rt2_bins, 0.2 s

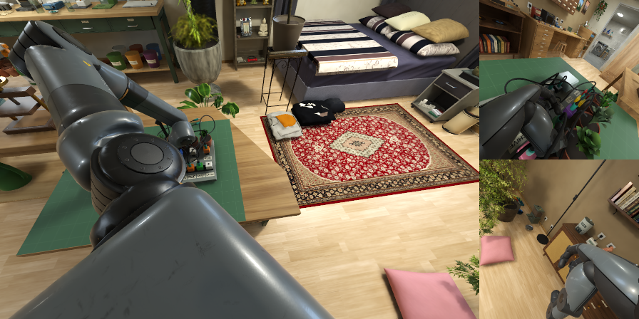R 391 -338 298, -1 0 -100, -20 -98 0, 28, tips 17 16 108, 27 77 109, 6 44 75, -13 40 67. L 144 633 73, -13 84 -53, 92 30 24, 5, tips 17 -31 107, 25 -61 108, 6 -43 75, -13 -40 67. Base. Head 43 54. Camera 103 50 622, 42 40 -81, 68 -73 0

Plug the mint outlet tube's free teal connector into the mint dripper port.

0 128 128 128 128 128 128 181 128 128 128 128 128 128 128 128 128 128 128 128 128 128 129 128 128 128 243 128 128 128 128 128 128 128 128 128 128 128 128 128 128 128 128 128
